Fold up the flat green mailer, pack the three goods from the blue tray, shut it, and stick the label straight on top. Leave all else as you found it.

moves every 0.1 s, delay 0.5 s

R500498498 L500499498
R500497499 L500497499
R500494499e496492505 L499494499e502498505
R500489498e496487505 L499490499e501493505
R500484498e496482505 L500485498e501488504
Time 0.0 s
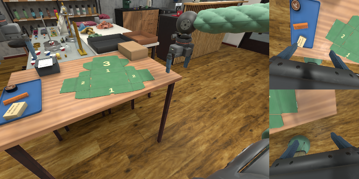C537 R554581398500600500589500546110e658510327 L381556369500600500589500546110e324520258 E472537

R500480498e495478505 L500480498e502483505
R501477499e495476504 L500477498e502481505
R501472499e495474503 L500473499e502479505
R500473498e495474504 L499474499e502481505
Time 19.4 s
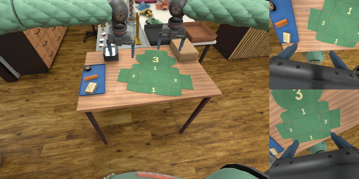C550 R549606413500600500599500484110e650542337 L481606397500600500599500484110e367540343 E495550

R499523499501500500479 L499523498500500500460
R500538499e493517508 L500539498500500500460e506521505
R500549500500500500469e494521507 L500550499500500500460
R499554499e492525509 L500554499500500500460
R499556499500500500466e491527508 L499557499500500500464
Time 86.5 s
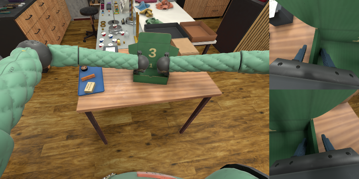C551 R559659424531577556595470489050e647573337 L498659431483577562595531489050e395576354 E495550

R506484494494484507500 L483493494482499497506
R507487492495482506500 L480498492481499499500
R508486491495482505497 L478497492480499499507
R508487490495482505500 L473497492480500499500e498502499
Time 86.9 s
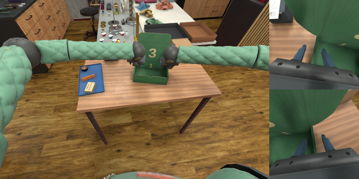C550 R558646424514584553599488492050e654568333 L499646431496585552599512489060e389573354 E495550

R508487491495482505500 L465496493481499499503e495501498
R508488491495482505500 L455497497485499500500e488503494
R508487491495482505500 L447498501489500500500e481503490
R508487491495482505500 L443500504e476502487
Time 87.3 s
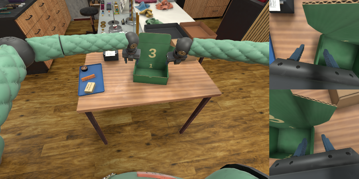C550 R561639422493588546599499515050e662563323 L492644429499596528599504488073e384571352 E495550

R508487492495482505500 L443499506e475500486
R509486493496481505500 L443499507e477502486
R510486495497481504500 L443500507500499500500e478501486
R510487498499481504500 L444500507
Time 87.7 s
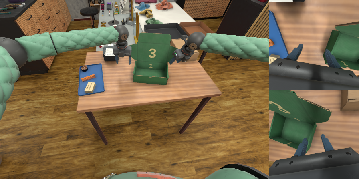C550 R564634418476590536591508541047e669560315 L476643427500600503599501488076e378570349 E495550

R509488501501481504497 L444500507
R510488505502481504500 L442500507
R510488509504481503500e493502510 L442500507e484501487
R509488513506482503500 L443500507e488498491
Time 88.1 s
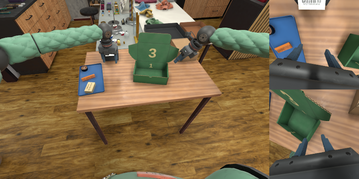C550 R569628416460590520574518565047e673559309 L450643431500600500599500488076e362569340 E495550

R508488516508483503500 L444501507
R509489519509483503500 L446508506
R508489521510484503500 L454516506
R508490522510484503500 L472524503
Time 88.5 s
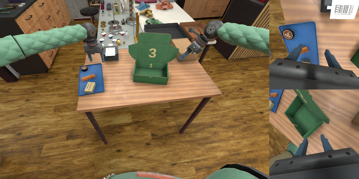C550 R573624417452587511555520581044e674559308 L429643434500600500599500489076e354569334 E495550

R506493521510485503500 L490525500e509513506
R500500516508489502500 L499515499
R494508509505494501500 L500505498
R493507503
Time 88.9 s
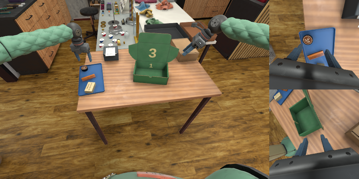C550 R578619426445583508529510595044e672561312 L404647438500600500599500489076e345569326 E495550

R496501499
L499498499
hold
hold
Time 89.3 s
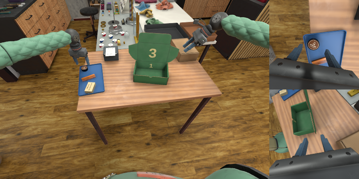C550 R579619433441581507513501599044e669563314 L402654438500600500599500489076e345572326 E495550

hold
L498511500500501500491
R499498499 L498522500500502500486
L498525499
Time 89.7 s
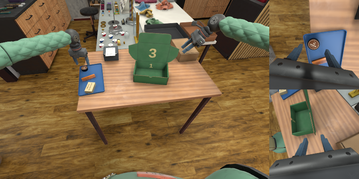C550 R578620434441580507513500599044e668564316 L402654438500600500599500489076e345572326 E495550

L499518500
L499510499500500500500
hold
hold
L500498499500500500460
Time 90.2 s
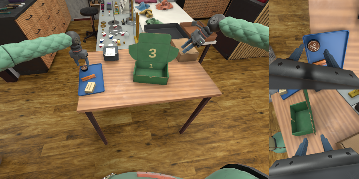C550 R578621434441580507513500599044e668564316 L401660438500600500599500487062e346576326 E495550

L500499499500500500460
L500500499500500500460
L499500499500500500490
L499500499500500500490
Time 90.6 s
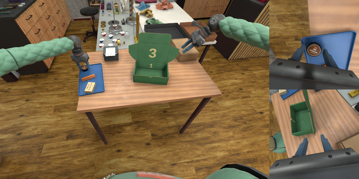C550 R578621433441580507513500599044e668564316 L401664438500600500599500487062e347577326 E495550

L499500499500500500490
hold
L499501499
L499499499
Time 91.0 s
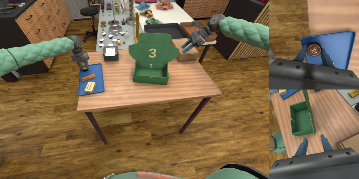C550 R578621434441580507513500599044e668564316 L401664438500600500599500487047e347577327 E495550

L499490499e506496506
Re494501508 L499478499
L499470499
L499472498
L499482498
hold
L499499499
hold
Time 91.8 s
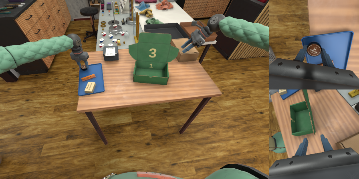C550 R578621434441580507513500599044e668564316 L401660438500600500599500487047e347574326 E495550

hold
hold
L499498498
L499498498
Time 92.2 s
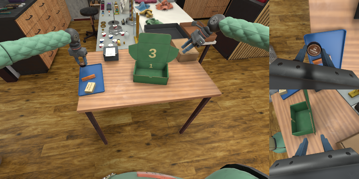C550 R578621434441580507513500599044e668564316 L401653438500600500599500487047e345572326 E495550

hold
L499498499
hold
hold
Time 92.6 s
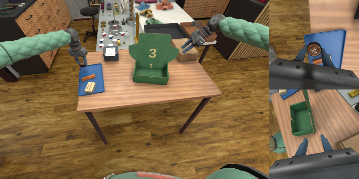C550 R578621434441580507513500599044e668564316 L401653438500600500599500487047e345572326 E495550

L499487498
L502476498
L517472496
L535477493e515495515
L548486492e520498518
L552494492e525503522
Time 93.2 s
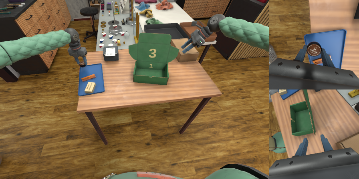C550 R578621434441580507513500599044e668564316 L401652438500600499599500487047e345571326 E495550

L555498492e527505522
L552499491e527506521
L553498491e528507520
L553498491e530506521
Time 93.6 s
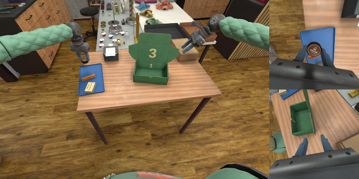C550 R578620434441580507513500599044e669564316 L411643436500600500599500487047e346568327 E495550

L555498490e533507522
L554498491e534506522
L552499492e535507521
L554499491e537507521
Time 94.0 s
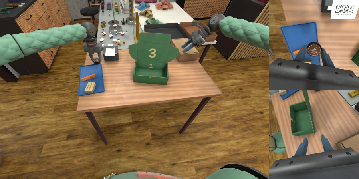C550 R578621434441580507513500599044e668564316 L433642433499600500599500487047e353568334 E495550

L554498491e538506520
L554498490e540505520
L552498489
L552498488
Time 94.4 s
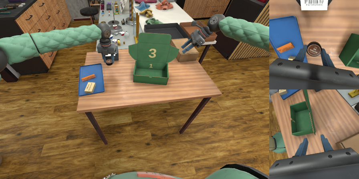C550 R578621433441580507513500599044e668564316 L459642429500600500599500487047e367569343 E495550

L552499486
L552498486e543507515
L552498485e543504514
L552498485e544503513
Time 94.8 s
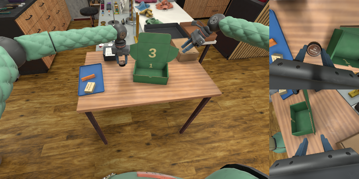C550 R577620433441580507513500599044e668563316 L482642425500600500599500487047e381570350 E495550

L553499484
L550500485
L538514488
L526531491
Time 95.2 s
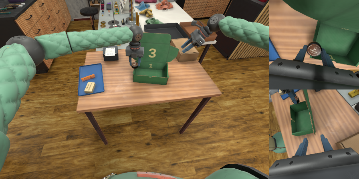C550 R577621433441580507513500599044e667564316 L502642421500600499599500487047e392572355 E495550

L511543495e522526499
L502545498e515525497
L499534499e512521497
L499519498501500500513
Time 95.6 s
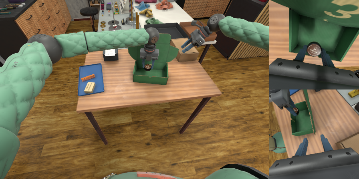C550 R577621433441580507513500599044e667563316 L523643415500600499599500487047e407572359 E495550

L499506499
hold
hold
hold
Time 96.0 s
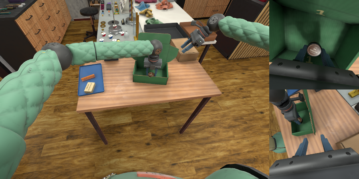C550 R577621433441580507513500599044e667563316 L528661413500600499599500487047e415581359 E495550

hold
hold
hold
hold
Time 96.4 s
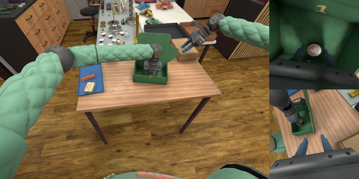C550 R577621433441580507513500599044e667563316 L528664413500600500599500487060e416584359 E495550

hold
L499487499
L499473500
L499458500e503483504
L496452499e499478504
L480457500500504499500e486482501
L462474502499509500500e473490496
L448487504499512500500e466495493
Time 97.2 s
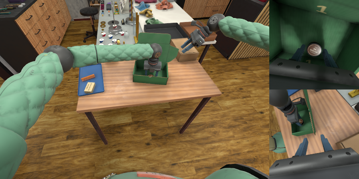C550 R577621433441580507513500599044e667563316 L528663413500600500599500487060e415583359 E495550

L444495503500513500500e462497490
L443498503500513500500e462500488
L442498504500514500500e463499487
L445497503500514500500e466497487
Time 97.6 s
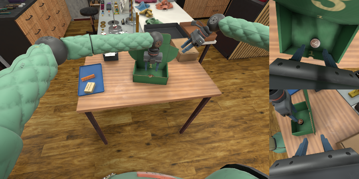C550 R577621433441580507513500599044e667563316 L525646414500600501599500485060e410574360 E495550

L443497502500513500500
L443498500500513500500
L443499499500513500500
L442500498500513500500e468498482
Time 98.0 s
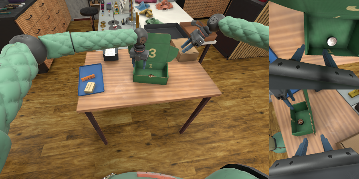C550 R577620433441580507513500599044e668563316 L500643416500600500594500465060e387570353 E495550

L443500497500513500500
L443499497500513501500
L445500496499513501500
L444499497500513500500e474498480
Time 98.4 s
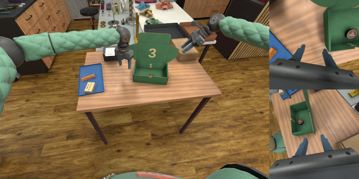C550 R577621433441580507513500599044e668564316 L479642417500600500586500449060e374569347 E495550

L444499497500512500500e474496479
L442499497500513500500e475498478
L444502496500513500500e478501479
L448508497500512500500e482504481
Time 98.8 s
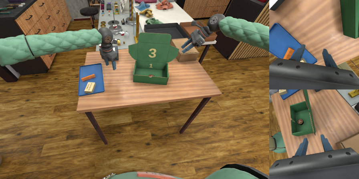C550 R578620434441580507513500599044e668564316 L453643416500600500573500432060e354567335 E495550

L454517497500510500500e487508485
L471524498500506500500
L489524499
L499515499
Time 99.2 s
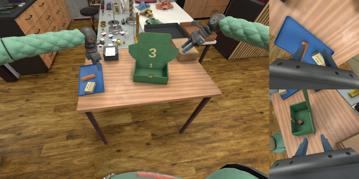C550 R578620434441580507513500599044e668563316 L429643416500600500558500419060e341565323 E495550

L500504499
hold
hold
hold
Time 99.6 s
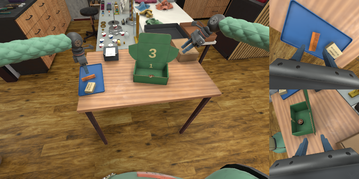C550 R578621434441580507513500599044e668564316 L414650415501600500549499413060e337567318 E495550

hold
L500499499
hold
L500499499
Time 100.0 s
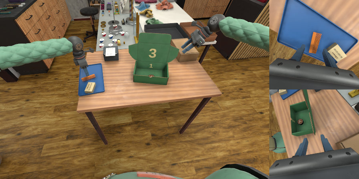C550 R578621434441580507513500599044e668564316 L414654415500600500548500413060e337569318 E495550

L500499499
hold
L499500499500501500494
L499508498
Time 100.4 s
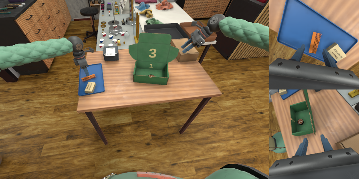C550 R578621434441580507513500599044e668564316 L414654415500600500549500413060e337569318 E495550

L500517497500500500495
L500523497
L499525498
L499522498e508511506
L500514499e508507507
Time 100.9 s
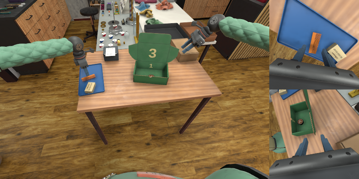C550 R578621434441580507513500599044e668564316 L414654415500600500548500412054e337569318 E495550

L500506499
L499502498500500500497
hold
hold
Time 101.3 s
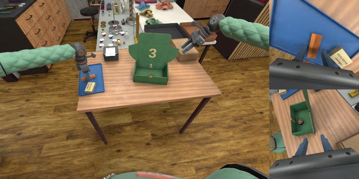C550 R578621434441580507513500599044e668564316 L414665414500600499548499412050e338574318 E495550

L499499499500500500477
hold
hold
L500491499
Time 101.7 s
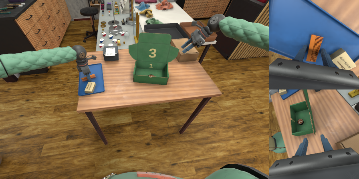C550 R578621434441580507513500599044e668564316 L414667414500600500548500412050e339575319 E495550

L500478499
L499467499
L499464499
L500472499e502490504
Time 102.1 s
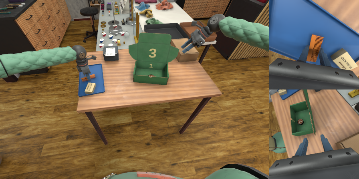C550 R578621434441580507513500599044e668564316 L414667414500600500548500412034e339575319 E495550

L499485499
hold
hold
hold
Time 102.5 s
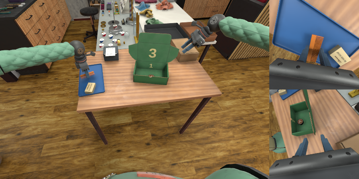C550 R578621434441580507513500599044e668564316 L414656414500600500548500412034e337571318 E495550

hold
L500487498
L503476499
L519472500500496500500
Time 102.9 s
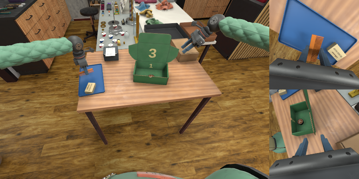C550 R578621434441580507513500599044e668564316 L414653415500600499548500412034e336569318 E495550

L537477501500491500500e521497523
L550486502500488500500e529500530
L554495502500487500500e533503532
L556499501500487500500e536508532
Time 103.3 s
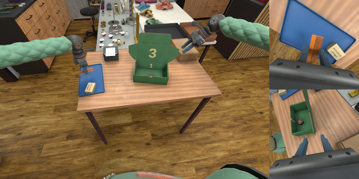C550 R578621434441580507513500599044e668564316 L415648414500600500548500412034e336567317 E495550

L555499501501488500500e537508531
L556499501501487499500e538507530
L557498501500487499500
L556497501500487500500
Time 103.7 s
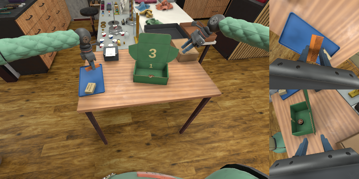C550 R578621434441580507513500599044e668564316 L431643415500600499559500420034e342566324 E495550

L557499501500487500500
L555499501500487500500e547506527
L555499501500488500500
L556498502501488499500
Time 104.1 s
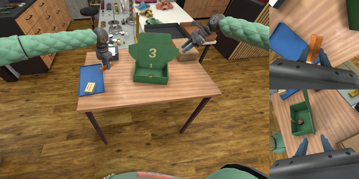C550 R578620434441580507513500599044e668563316 L454642416500600500574500432034e355566335 E495550

L555499501501489499500e550510521
L554498501501490500500e552506520
L556497501500490500500e556507519
L555498501500490500500e555507516
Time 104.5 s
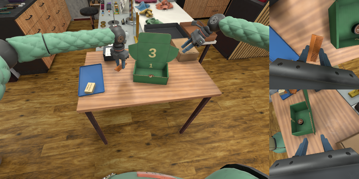C550 R578620434441580507513500599044e668564316 L481642417499600499586500449034e376569348 E495550

L556498501500490499500e556507514
L556498502501490499500e558508512
L554499502501490500500e560507510
L555502501501490500500e561508507
